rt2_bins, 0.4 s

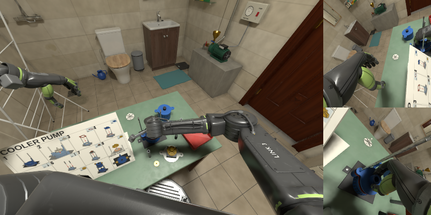R 399 135 74, 9 -13 -99, 81 58 -1, 24, tips 15 26 124, 24 65 126, 6 64 125, -10 40 61, -21 40 54. L 334 448 339, -1 -1 -100, -97 25 0, 60, tips 15 -9 125, 21 -85 126, 4 -84 125, -12 -85 122, -27 -87 109. Base. Head 11 50. Camera 98 19 662, 63 12 -77, 19 -98 0

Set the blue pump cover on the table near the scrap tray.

0 128 127 180 128 128 130 231 128 128 128 128 128 128 128 128 128 128 129 126 127 128 127 128 128 128 128 128 128 95 128 128 128 128 128 128 128 128 128 128 128 128 128 128 128 128 128 128 128 128
